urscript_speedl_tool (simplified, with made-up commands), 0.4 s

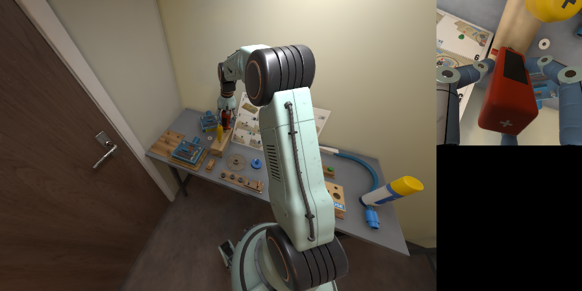R 40 522 600, 0 100 0, -88 0 48, 43, tips 0 -28 146, 27 15 147, -26 15 146. Base. Camera 690, 0 78 63, 100 0 0

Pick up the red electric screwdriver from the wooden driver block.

speedl(in_tool([0.000, 0.000, -0.011, 0.00, 0.00, 0.00]), a=5)
rq_move(206)
set_thumb([0.000, 0.017, -0.008])
set_index([-0.018, -0.008, -0.014])
set_middle([0.020, -0.010, -0.013])
set_base([0.000, 0.000, 0.000])
